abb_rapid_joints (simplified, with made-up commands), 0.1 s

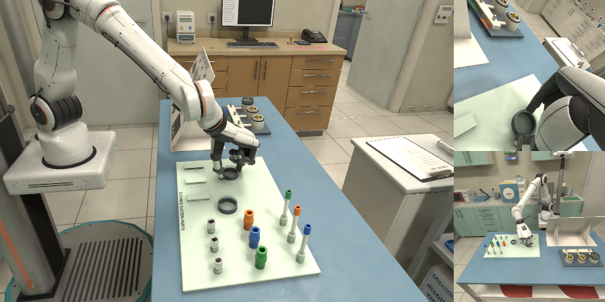R joints 36 19 104 30 58 -109, 585 -219 30, 0 0 -100, 87 50 0, 27, tips 21 33 177, 21 100 178, 9 62 98, -14 57 87, -30 57 79. Torso joints 450. Base. Camera 440 -939 541, 15 84 -52, 99 -16 4
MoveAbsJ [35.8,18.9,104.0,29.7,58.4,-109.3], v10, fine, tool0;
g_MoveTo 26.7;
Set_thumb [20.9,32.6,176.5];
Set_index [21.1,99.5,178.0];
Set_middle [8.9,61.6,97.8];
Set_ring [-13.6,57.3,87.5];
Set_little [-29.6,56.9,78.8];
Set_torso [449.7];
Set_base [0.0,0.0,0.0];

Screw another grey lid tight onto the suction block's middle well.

MoveAbsJ [35.8,18.0,103.5,28.3,59.6,-108.2], v60, fine, tool0;
g_MoveTo 12.1;
Set_thumb [22.2,48.5,173.5];
Set_index [22.5,84.2,175.1];
Set_middle [8.9,61.6,93.8];
Set_ring [-14.6,58.3,83.5];
Set_little [-29.6,57.9,75.8];
Set_base [0.0,-0.1,0.0];
